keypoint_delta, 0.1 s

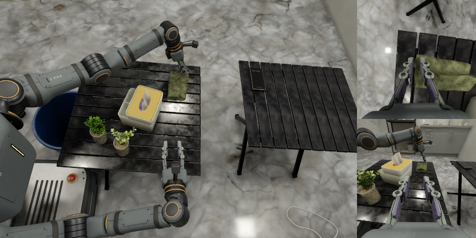R 49 824 350, -5 17 98, 100 0 5, 34. L 107 943 797, 37 92 -8, 8 -11 -99, 14. Camera 1470, 7 87 49, 100 -8 0

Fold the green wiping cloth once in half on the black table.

R500500500 L500500500500501505501500496
